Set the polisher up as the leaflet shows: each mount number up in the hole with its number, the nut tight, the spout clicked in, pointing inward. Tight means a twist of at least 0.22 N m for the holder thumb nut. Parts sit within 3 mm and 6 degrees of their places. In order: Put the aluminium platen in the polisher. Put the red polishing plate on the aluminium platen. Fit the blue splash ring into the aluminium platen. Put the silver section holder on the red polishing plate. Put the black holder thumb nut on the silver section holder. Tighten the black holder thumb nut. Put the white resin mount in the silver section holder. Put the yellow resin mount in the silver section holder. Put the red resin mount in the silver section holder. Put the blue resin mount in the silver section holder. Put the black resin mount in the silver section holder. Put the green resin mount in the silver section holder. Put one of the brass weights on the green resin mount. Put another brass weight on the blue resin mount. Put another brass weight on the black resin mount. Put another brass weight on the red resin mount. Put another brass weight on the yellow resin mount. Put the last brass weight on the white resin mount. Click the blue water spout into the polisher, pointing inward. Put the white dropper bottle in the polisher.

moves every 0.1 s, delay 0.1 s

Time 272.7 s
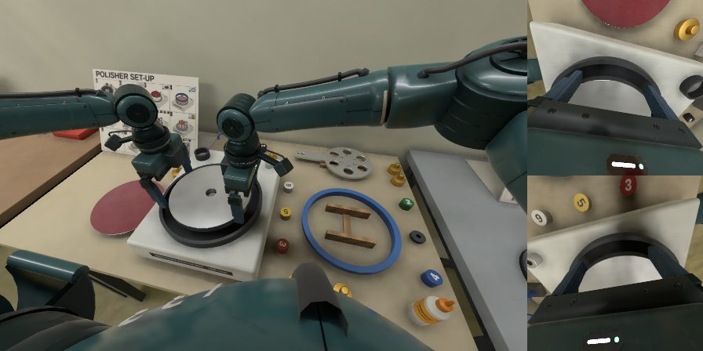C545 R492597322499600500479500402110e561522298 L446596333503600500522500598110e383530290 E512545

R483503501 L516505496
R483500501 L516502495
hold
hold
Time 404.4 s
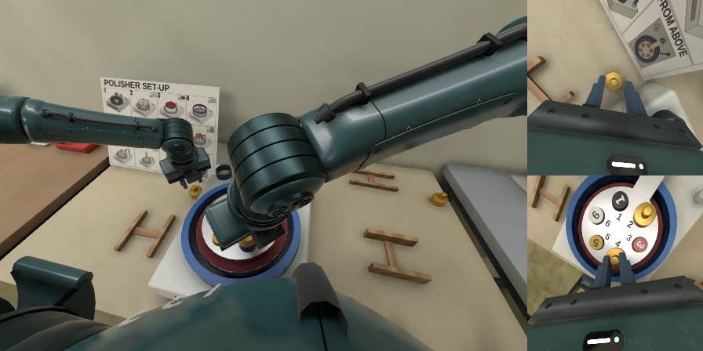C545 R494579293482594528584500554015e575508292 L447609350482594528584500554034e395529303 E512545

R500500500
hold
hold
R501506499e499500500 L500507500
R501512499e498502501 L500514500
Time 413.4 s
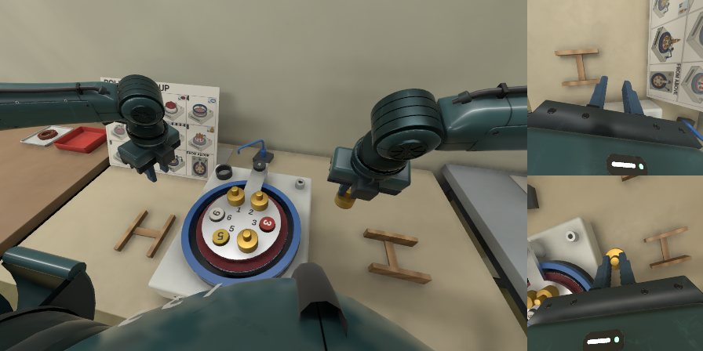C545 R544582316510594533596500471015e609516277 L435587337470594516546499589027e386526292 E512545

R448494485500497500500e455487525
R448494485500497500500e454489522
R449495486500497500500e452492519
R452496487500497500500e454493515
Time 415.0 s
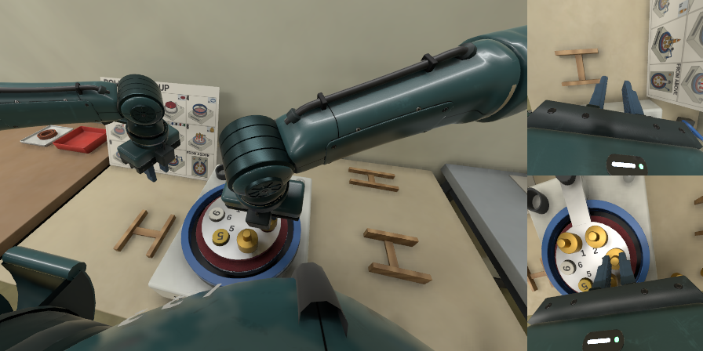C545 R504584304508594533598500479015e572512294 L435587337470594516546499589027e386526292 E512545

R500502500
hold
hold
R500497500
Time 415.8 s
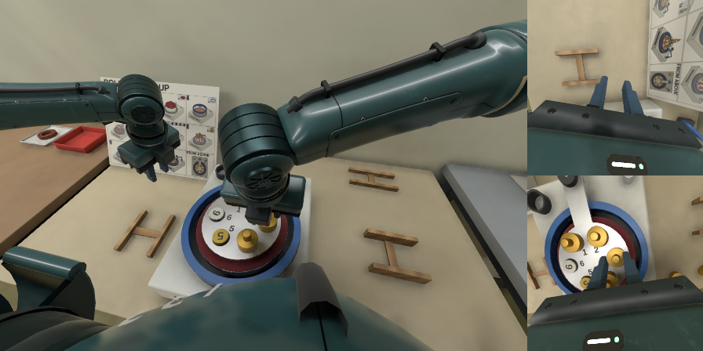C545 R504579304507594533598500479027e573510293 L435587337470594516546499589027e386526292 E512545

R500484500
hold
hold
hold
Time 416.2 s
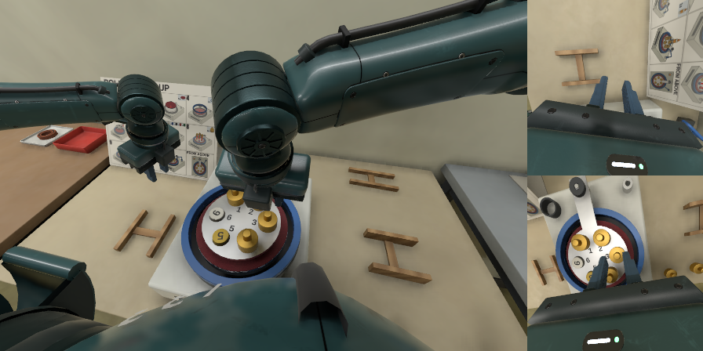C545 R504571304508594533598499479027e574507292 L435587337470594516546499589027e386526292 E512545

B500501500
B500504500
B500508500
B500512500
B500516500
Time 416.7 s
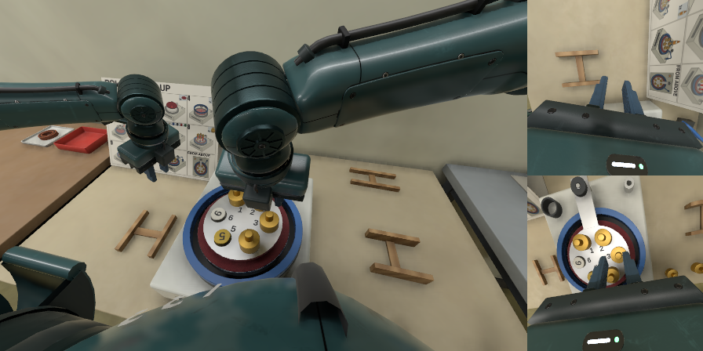C545 R504571304507594533598500479027e573507292 L435587337470594516546499589027e386526292 E512545

B500520500
B500523500
B500527500
B500530500
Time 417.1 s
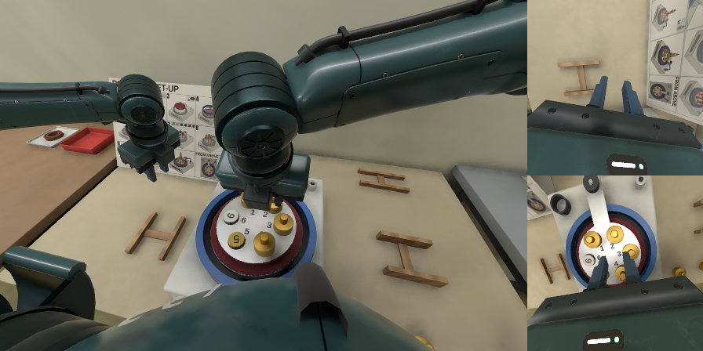C545 R504571304508594533598499479027e574507292 L435587337470594516546499589027e386526292 E512545

B500532500
B500534500
B500536500
B500538500
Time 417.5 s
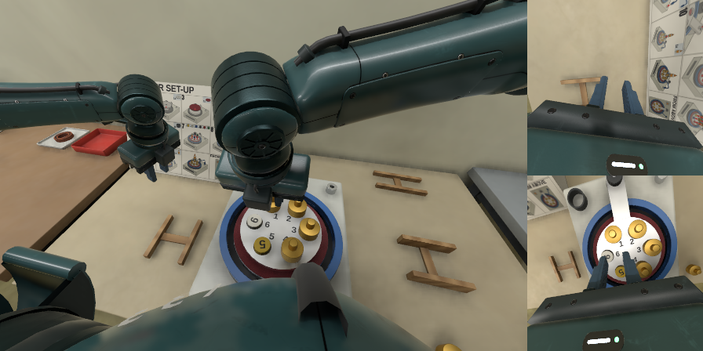C545 R504571304508594533598499479027e574507292 L435587337470594516546499589027e386526292 E512545

B500539500
B499539500
B499539500
B500539500
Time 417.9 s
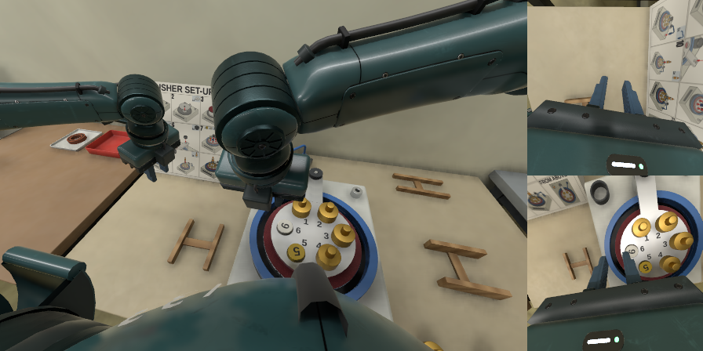C545 R504571304508594532598499479027e574507292 L435587337470594516546499589027e386526292 E512545

B500538500
B500537500
B500536500
B500534500
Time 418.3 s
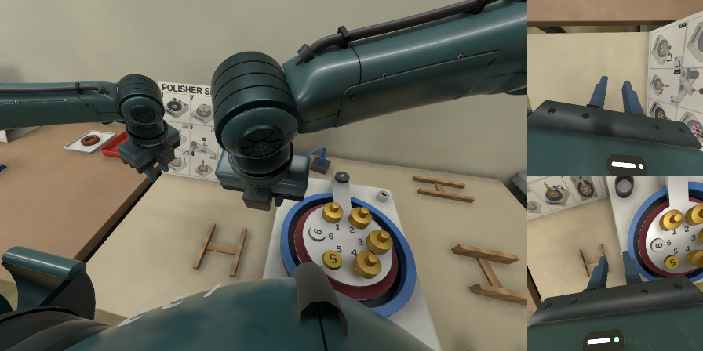C545 R504571304508594532598499479027e574507292 L435587337470594516546499589027e386526292 E512545

B500531500
B500528500
B500525500
B499522500
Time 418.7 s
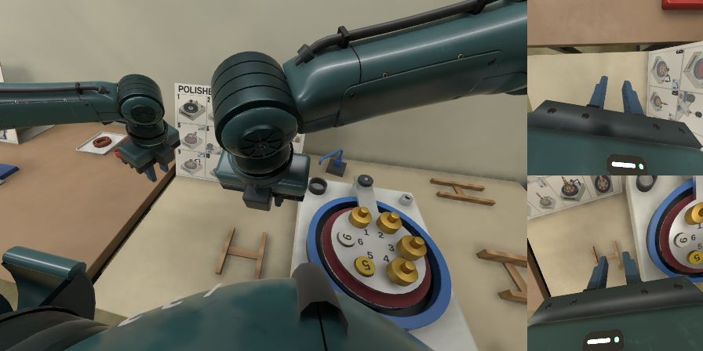C545 R504571304508594533598499479027e574507292 L435587337470594516546499589027e386526292 E512545

B499519501
B500515500
B500510500
B500506500
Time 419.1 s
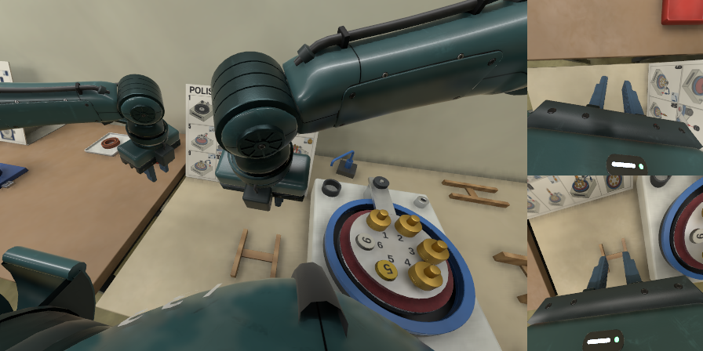C545 R504571304508594533598499479027e574507292 L435587337470594516546499589027e386526293 E512545

hold
hold
hold
hold
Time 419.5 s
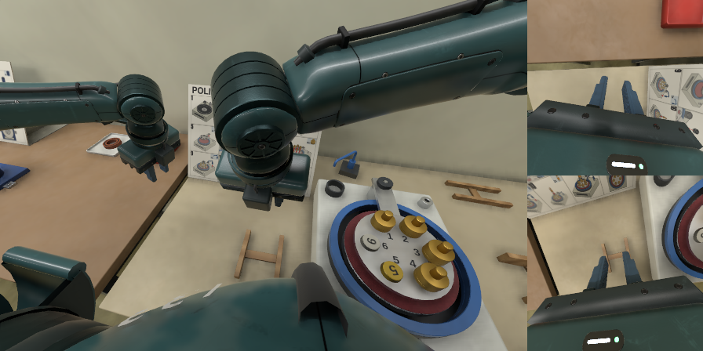C545 R504571304508594533598499479027e574507292 L435587337470594516546499589027e386526292 E512545

hold
R514500505500500500507
R529500510
R542500514
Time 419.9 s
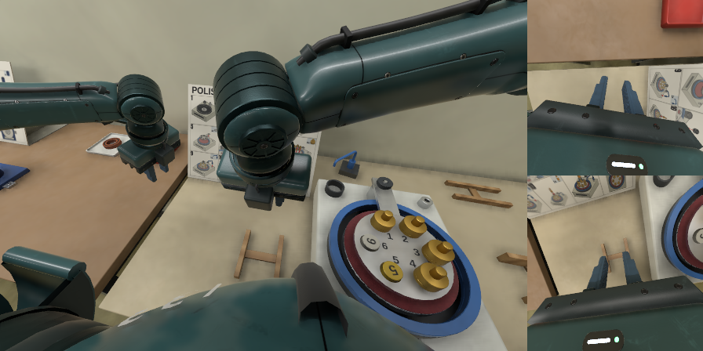C545 R506571305508594533598499479028e576507291 L435587337470594516546499589027e386526292 E512545

R548500516
R552500516
R553500515e548507474
R554500513
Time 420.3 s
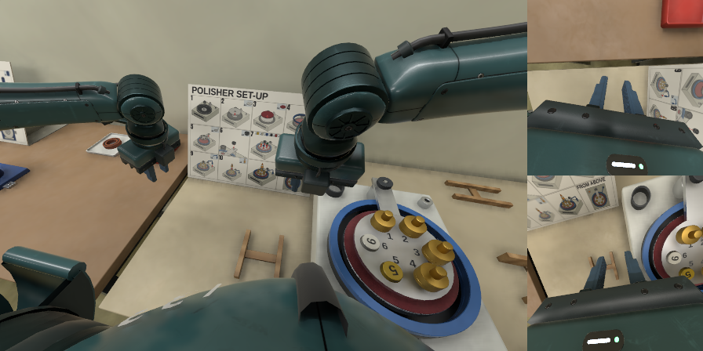C545 R525571311507594532598500479034e595511285 L435587337470594516546499589027e386526292 E512545

R553500511500502500500
R551501509501507499500
R547501506501512499500
R543501503501517499500
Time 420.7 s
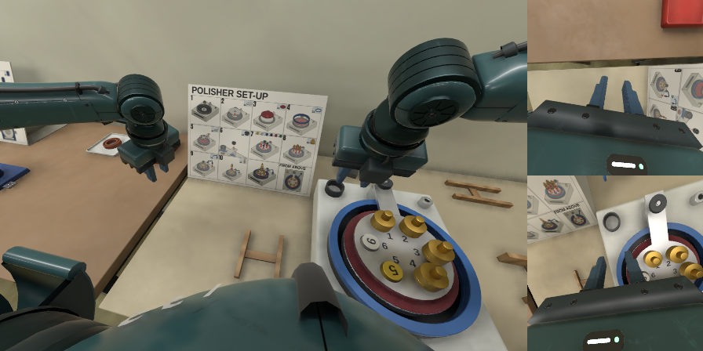C545 R547572316508594532597500475034e613515273 L435587337470594516546499589027e386526292 E512545

R541501500502519499500
R539501498502519499500e514502480
R539501496502519499500e514502479
R539502494501519499500e513503479
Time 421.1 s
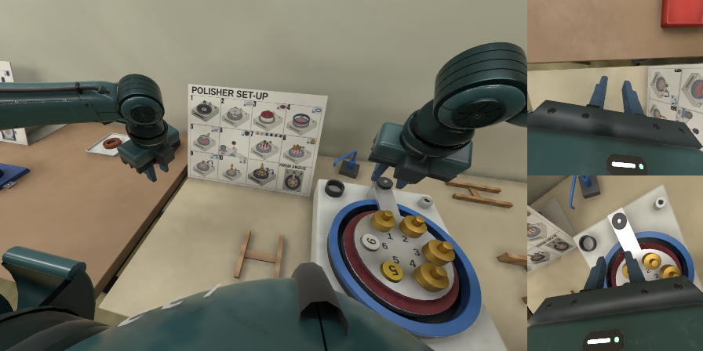C545 R565572316518593531587500451034e621518263 L435587337470594516546499589027e386526292 E512545

R539503492501519498500
R538504490501519498500
R537505488501519498500
R536505485501520499500
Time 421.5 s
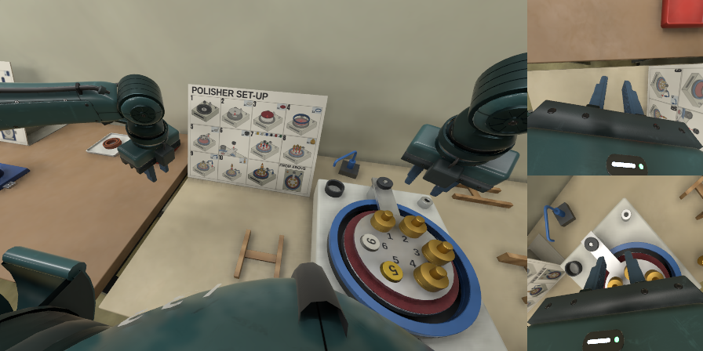C545 R582573313527592527571499429034e627520254 L435587337470594516546499589027e386526292 E512545

R535506483501519499500
R535507481501519498500
R534507480501519498500
R532507479500519498500
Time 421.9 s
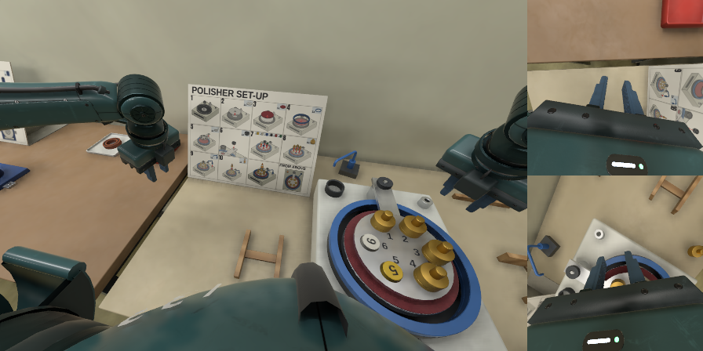C545 R597576306536591519548500412034e632525244 L435587337470594516546499589027e386526292 E512545

R531508477500519498500
R529510475500519498500
R528511474500519498500
R527511473500519498500
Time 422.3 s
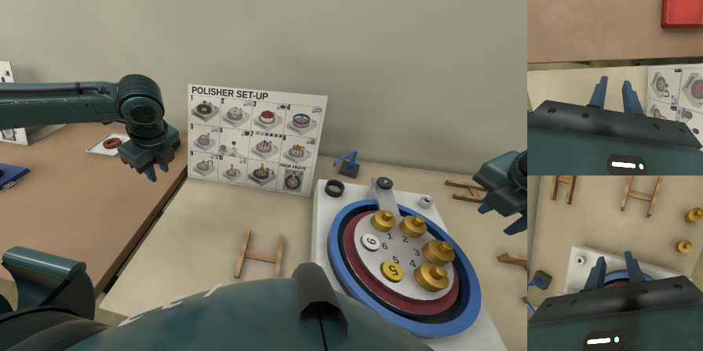C545 R610579297542590509522500402034e635530234 L435587337470594516546499589027e386526292 E512545

R525511472500519498500
R523512471500519498500
R523513470500519498500
R522514470499519498500
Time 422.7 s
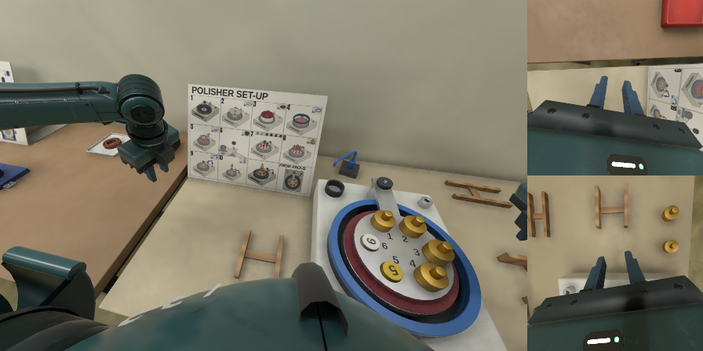C545 R621584285545589497494500400034e636535223 L435587337470594516546499589027e386526292 E512545

R520515469499519498500
R519515469499519498500
R518515468499519498500
R518516469499519498500
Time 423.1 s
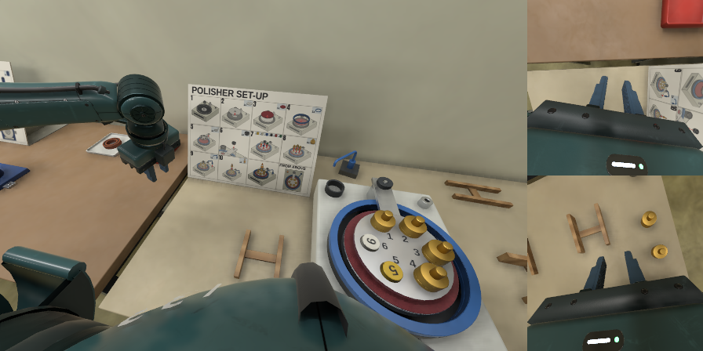C545 R629590272545588483466499406034e636540213 L435587337470594516546499589027e386526292 E512545

R516517469499519498500
R515518468499519498500e493510477
R513518468499519498500
R512518469499519499500
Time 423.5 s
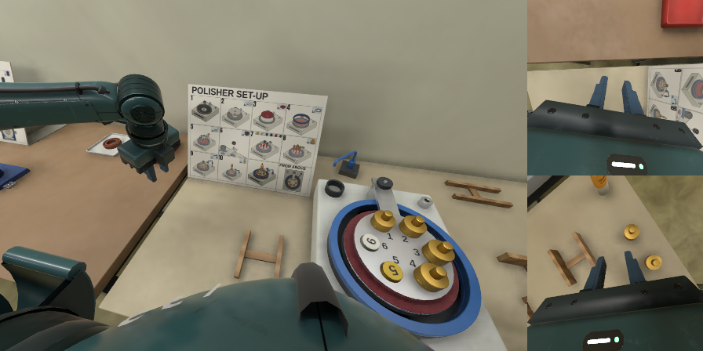C545 R636597258541586470442500419034e634544202 L435587337470594516546499589027e386526292 E512545

R511518470499518499500e494499482
R508516476499515499500e496495487
R506512482499511499500e497496490
R505510485500509499500e496502492
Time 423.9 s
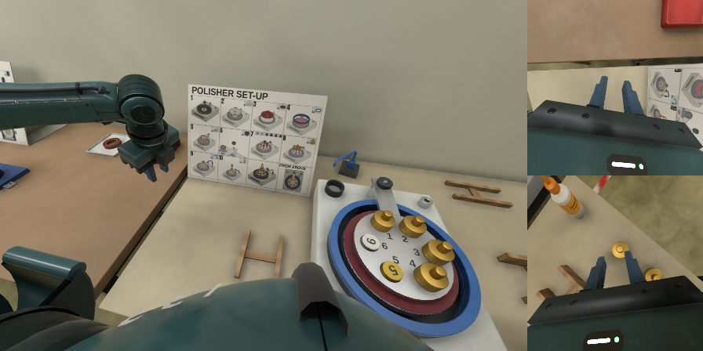C545 R641605246533585459423500436034e631545195 L435587337470594516546499589027e386526292 E512545

R504509486500509500500e497501494
R502506491e498499496
R501502497499502500500e500500499
hold
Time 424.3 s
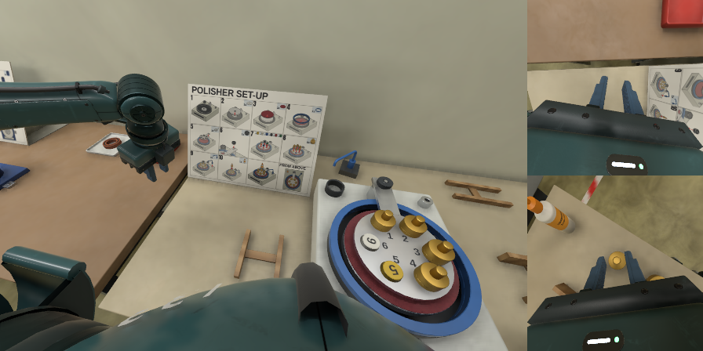C545 R643608241529585455416500446034e630544192 L435587337470594516546499589027e386526292 E512545

hold
R500508501
R499516501
R499518501
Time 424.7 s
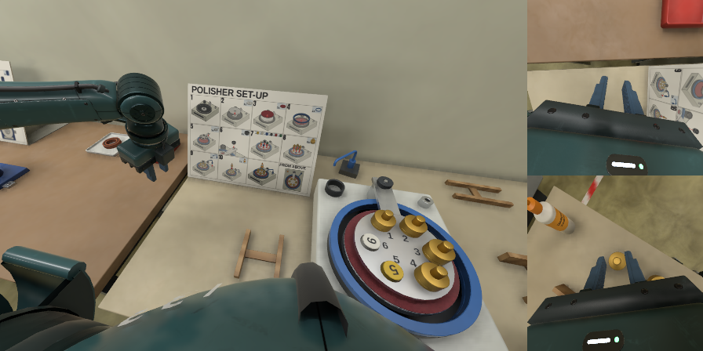C545 R643609241529585455416500446034e630544193 L435587337470594516546499589027e386526292 E512545

R500515502501500500500
R500509501
hold
hold
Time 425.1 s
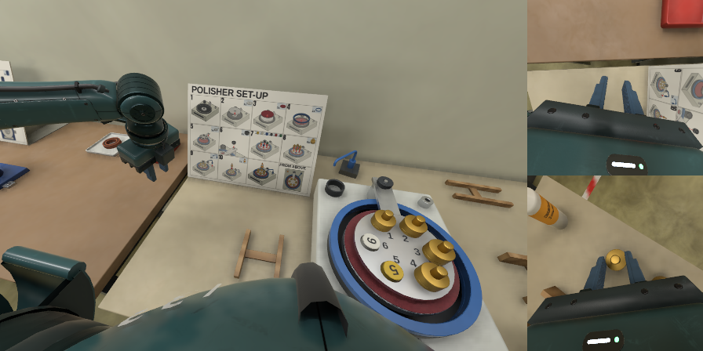C545 R643615241529585455416500446034e631544195 L435587337470594516546499589027e386526292 E512545

R500500500500499500466
hold
R500500500500500500500
hold
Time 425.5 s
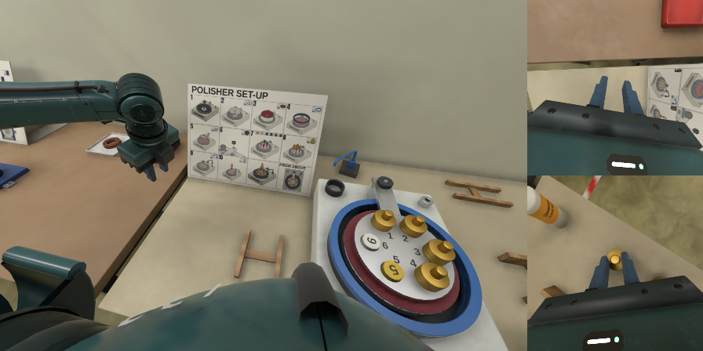C545 R643616241529585455416500445018e631544195 L435587337470594516546499589027e386526292 E512545

R500500500
hold
R500499500
R500490500
R499480502500499500500
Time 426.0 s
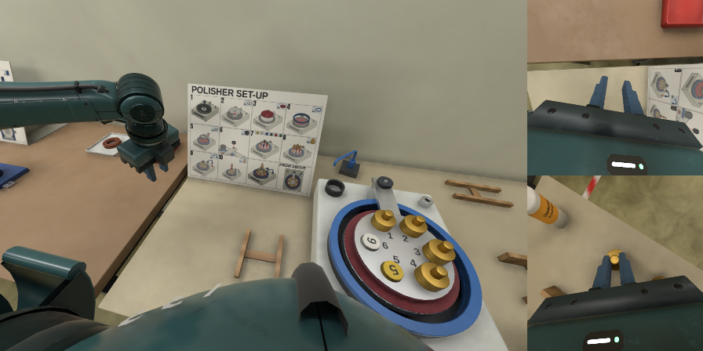C545 R642615241529585455416500446015e631544195 L435587337470594516546499589027e386526292 E512545

R496470515500495500500
R493464530500491500500
R489462541500488499500
R487466541500488499500
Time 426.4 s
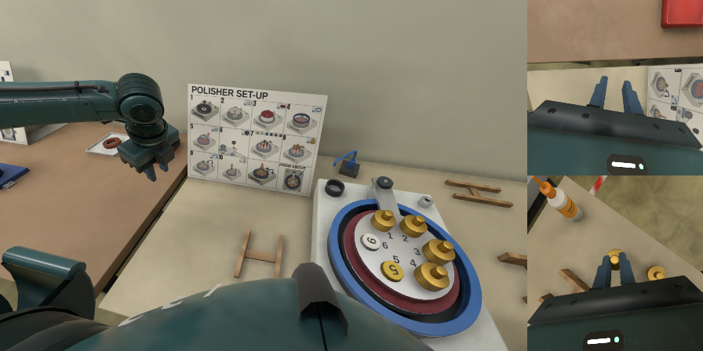C545 R641602250533585458421500438015e632543197 L435587337470594516546499589027e386526292 E512545

R490478528499492500500
R495489514500496500500
R497494507500498500500
R497495506500498500500
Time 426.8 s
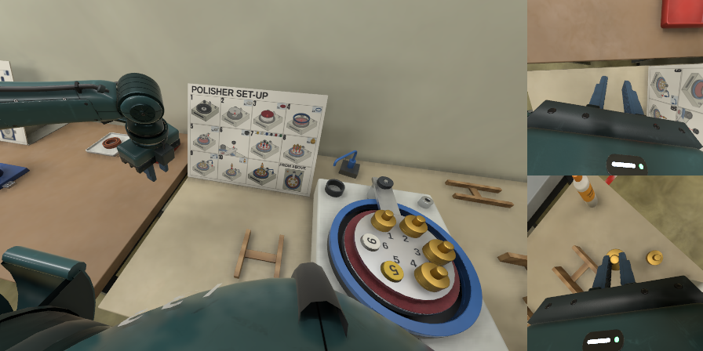C545 R637594260537585462428500431015e635541208 L435587337470594516546499589027e386526292 E512545

R497495506500498500500
R497495506500498500500
R496495507500498500500
R496496508500498501500
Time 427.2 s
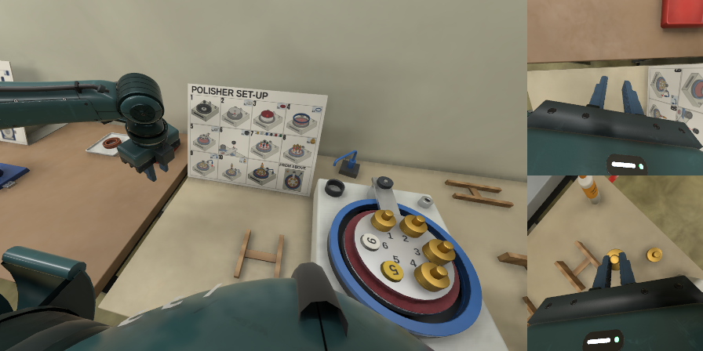C545 R636592262538585463430500428015e635541210 L435587337470594516546499589027e386526292 E512545

R496496507500498500500
R497495506e501494506
R498494506500499500500e500496506
R498494506500498500500e500497505
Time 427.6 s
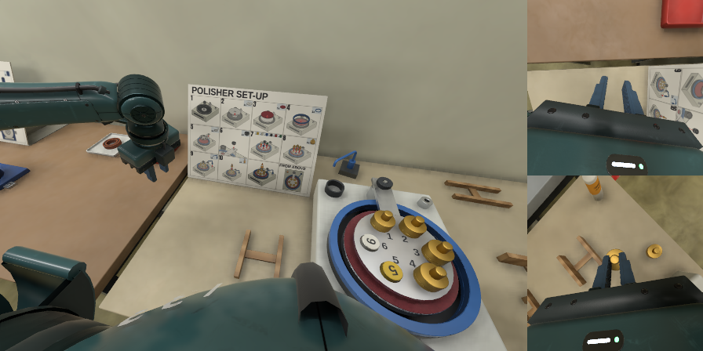C545 R634591265539585464432500427015e636541213 L435587337470594516546499589027e386527292 E512545

R497495506e500499506
R492488514500496500500
R484479528500492500500e500470530 Le501500500
R476470539500488499500
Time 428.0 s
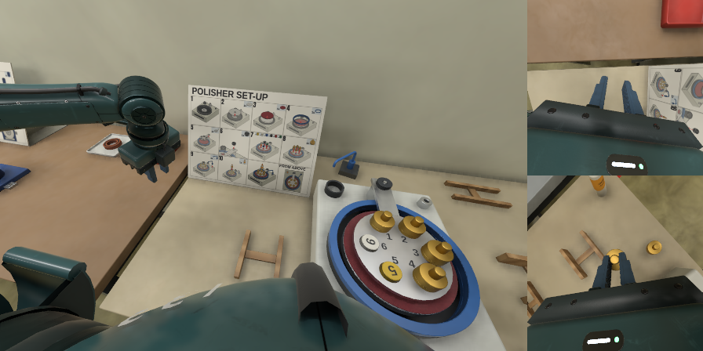C545 R632588270540585466435500424015e636539217 L435587337470594516546499589027e386527293 E512545

R470466543500487499500
R466468541500488499500e488458545
R464475536500489500500e484465543
R460477533500492500500e481469542
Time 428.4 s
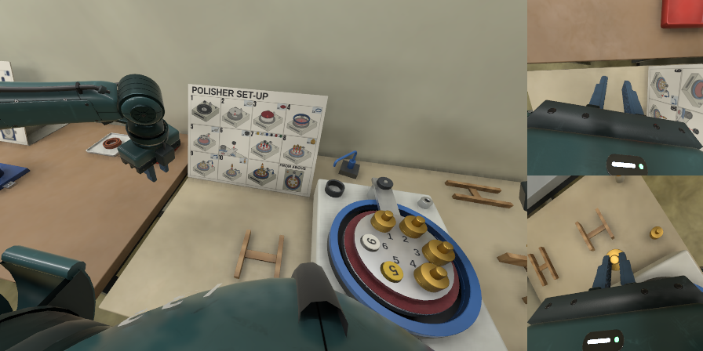C545 R619575287547584473450500414015e633522235 L435587337470594516546499589027e386526292 E512545

R454480528e478474542
R450484521e475478540
R447489514e472477536
R445495506e471479533
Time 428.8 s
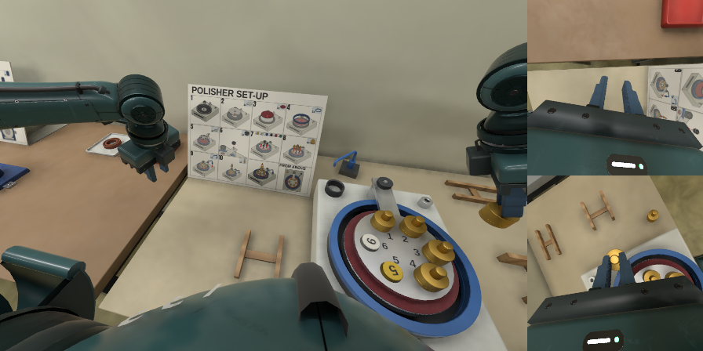C545 R600567297548584475454500411015e624510253 L435587337470594516546499589027e386526292 E512545

R444501497e472484530
R446507488e475490526
R449512480e476494524
R453516474500500501500e478496521
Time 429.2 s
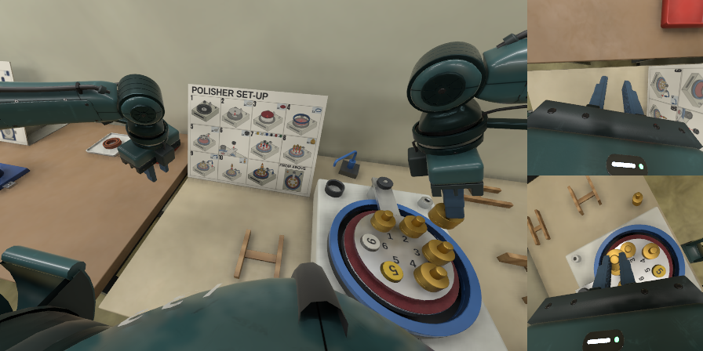C545 R577568295548584476454501411015e612503266 L435587337470594516546499589027e386526292 E512545

R458519469e478497520
R466518470
R476515474
R486511482
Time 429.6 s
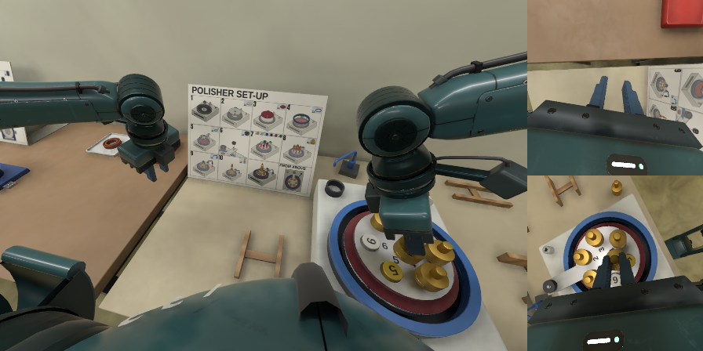C545 R561576283548584476455501411015e602501275 L435587337470594516546499589027e386526292 E512545

R494505491
R498501498
hold
hold
R500506501
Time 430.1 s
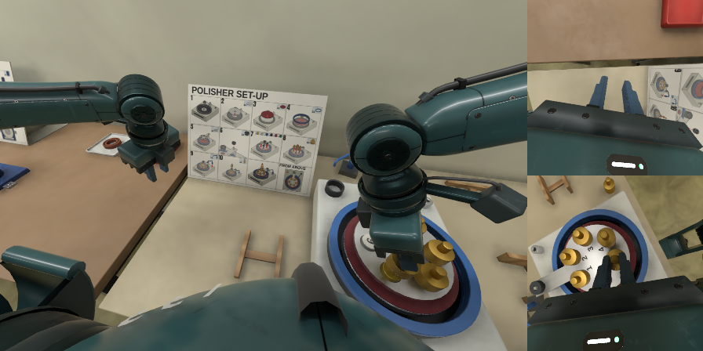C545 R558578280548585476454500411015e600502277 L435587337470594516546499589027e386526292 E512545

R500513501
R500514500
R499511500
R500507500
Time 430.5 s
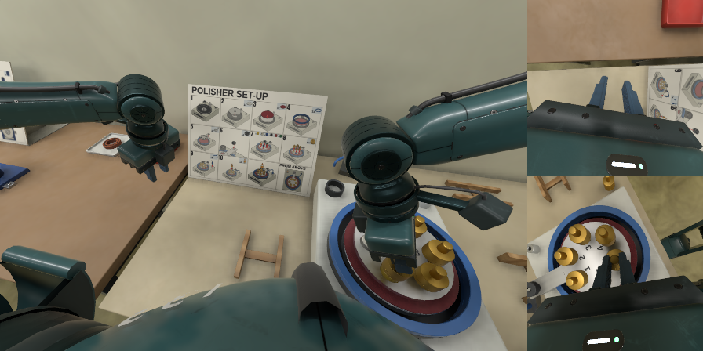C545 R558582280548584476454500411015e599504279 L435587337470594516546499589027e386526292 E512545

R500505500500501500512
hold
hold
hold
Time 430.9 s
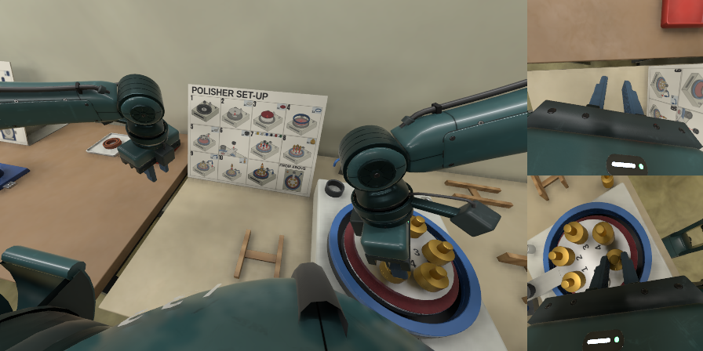C545 R558584280547584475454500411026e599505280 L435587337470594516546499589027e386526292 E512545

R500498500
R500488500
R502478503500501500507
R511476515500506500500e510490486
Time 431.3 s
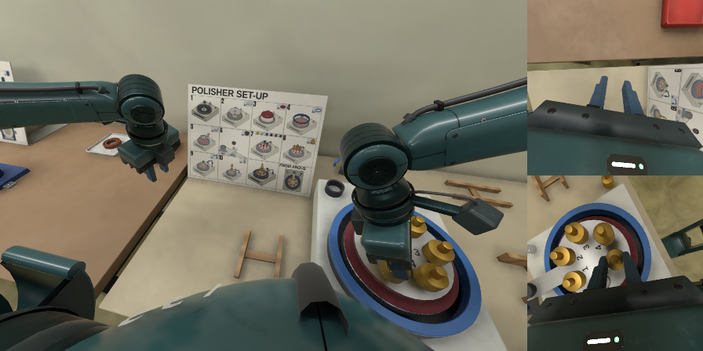C545 R558582280547585475454500411027e599504279 L435587337470594516546499589027e386526292 E512545

R522481526500512500500e516496484
R536489524500516500500e526504479
R547498512500517500500e533510474
R552504498500517500500e537513467
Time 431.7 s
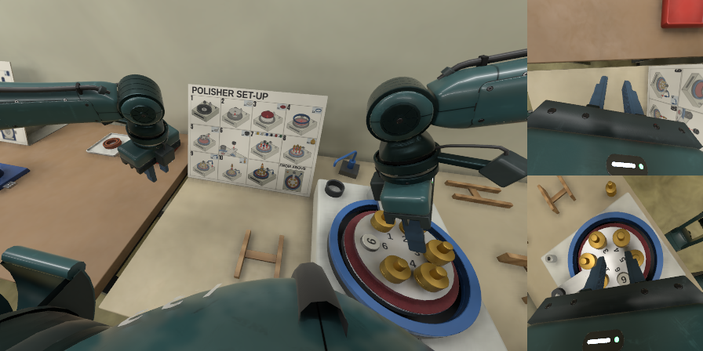C545 R567574288543585469441500419034e606503272 L435587337470594516546499589027e386526292 E512545

R552509487500517499500e537515462
R548513478500517499500e535518459
R545515472500517499500e533521456
R542518468500517499500e531525452
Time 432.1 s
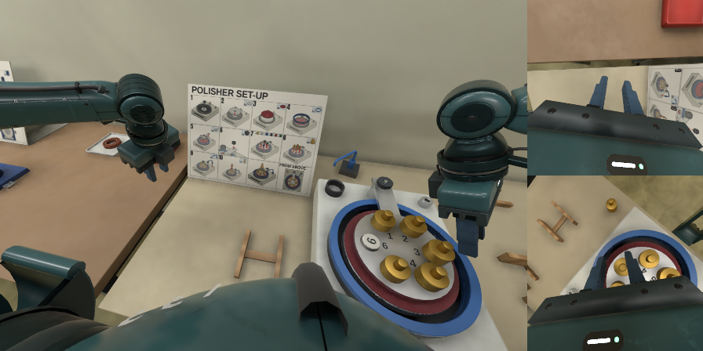C545 R588578284533585459423500437034e622509257 L435587337470594516546499589027e386526292 E512545

R539521466500517500500e526529450
R535523464500517500500e522534448
R531525463500516499500e518543447
R528529462500516499500e512549447
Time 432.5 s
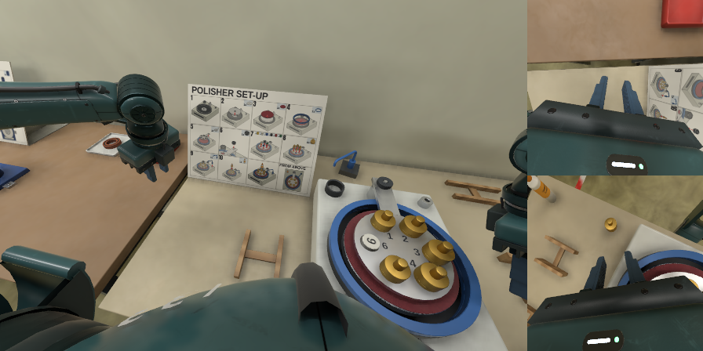C545 R605586270522585452409499458034e633522236 L435587337470594516546499589027e386526292 E512545

R525532461500516499500e505545446
R520533462500516499500
R514534465500516499500e495526458
R509530472499513500500e494512469 Le500498500
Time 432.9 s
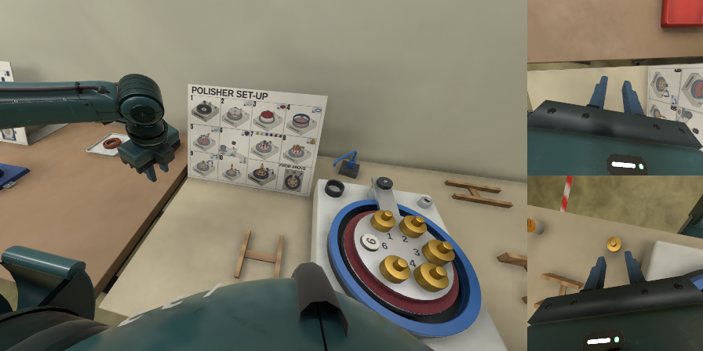C545 R615599254510585448402500481034e636540213 L435587337470594516546499589027e386526292 E512545

R506523480500509500500e496504480
R503512489500505499500
hold
R499500500500500500500
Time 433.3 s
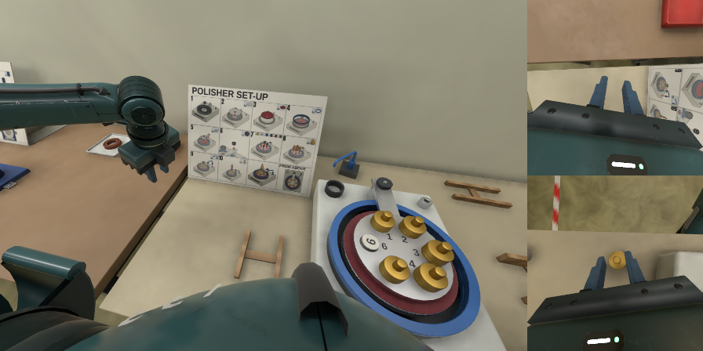C545 R618609245503584447400500495034e634544203 L435587337470594516546499589027e386526292 E512545

R499500501
R500501501
R500508501
R500515500
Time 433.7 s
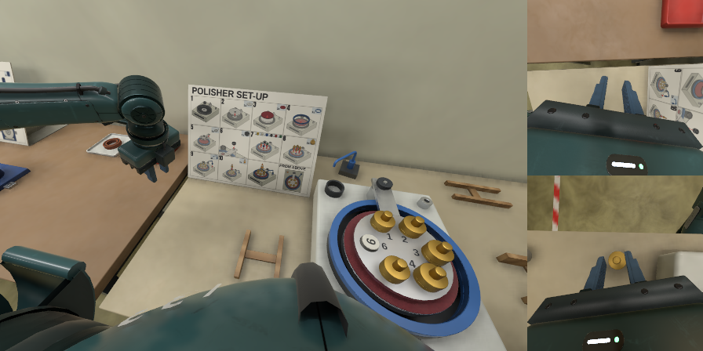C545 R618609245503584447400500495034e634544204 L435587337470594516546499589027e386526292 E512545

R500517501
R500515501
R499509501
R499503500501500501500
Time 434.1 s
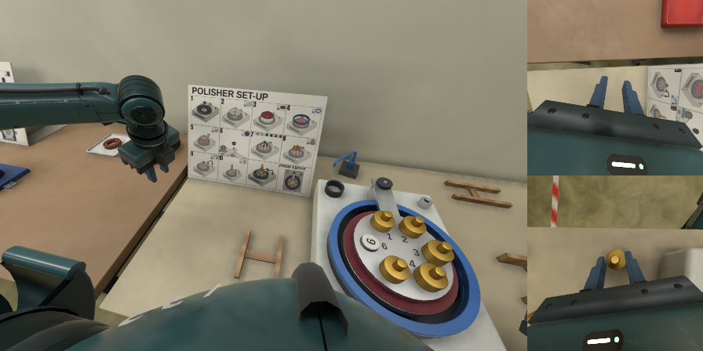C545 R618616245503584446400500495034e635543207 L435587337470594516546499589027e386526292 E512545

R500500500
R500500500500500500466
hold
hold
